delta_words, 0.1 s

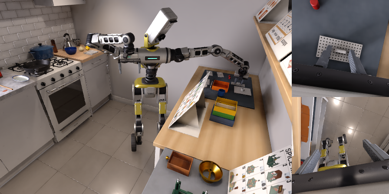R -102 448 1022, 0 100 0, -100 0 -7, 110. L 865 720 1400, 18 93 33, 88 0 -47, 44. Base. Camera 1632, 0 53 85, 100 0 0

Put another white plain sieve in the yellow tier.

L right 0 close 40 B500500500
